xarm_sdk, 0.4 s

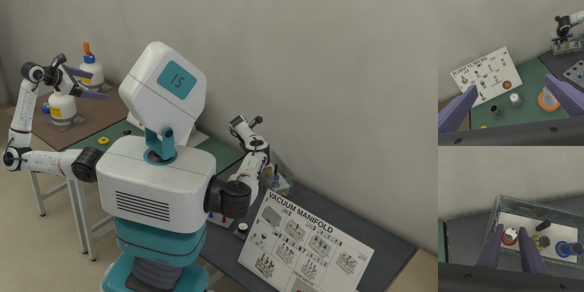R 709 -181 102, 38 -36 -85, -69 -73 0, 29. L 410 414 506, 74 -43 -51, -59 -78 -20, 128. Base. Camera -985 -523 1416, 77 25 -59, 32 -95 2
right.set_servo_cartesian([708.7, -181.0, 101.9, -179.9, -31.3, -43.6])
right.set_gripper_position(192)
left.set_servo_cartesian([409.9, 414.2, 506.1, -158.8, -56.9, -54.9])
left.set_gripper_position(850)
base.move(0.0, 0.0, 0.0)

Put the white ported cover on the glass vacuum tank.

right.set_servo_cartesian([708.3, -180.4, 104.5, -179.8, -31.2, -43.7])
right.set_gripper_position(251)
left.set_servo_cartesian([410.3, 414.1, 506.1, -158.9, -56.9, -54.9])
